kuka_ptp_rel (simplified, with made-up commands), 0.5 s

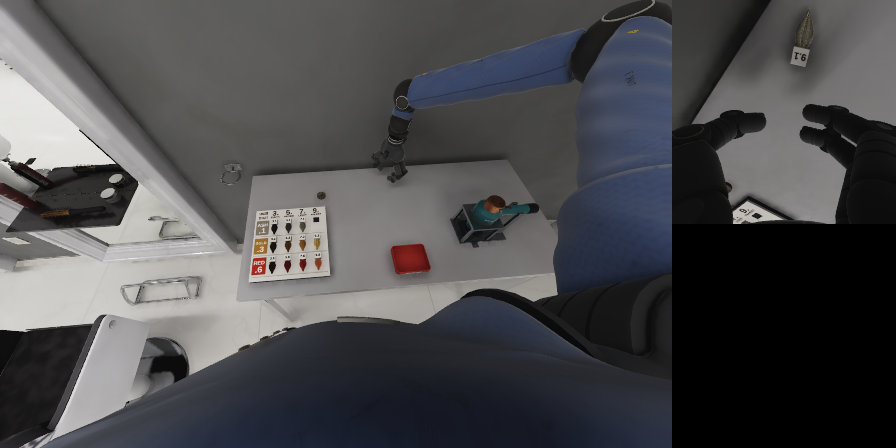R joints 94 41 -124 89 -57 3 -76, 806 -345 895, 1 2 -100, -82 -57 -2, 41, tips 0 -33 158, 15 31 160, -15 31 160. Torso joints 862. Base. Head -9 59. Camera 125 -18 1662, 51 -7 -86, -15 -99 0

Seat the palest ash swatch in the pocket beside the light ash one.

PTP_REL {A1 -4.03, A2 0.65, A3 0.02, A4 -9.38, A5 2.10, A6 2.31, A7 -1.77}
GRIP(41.7)
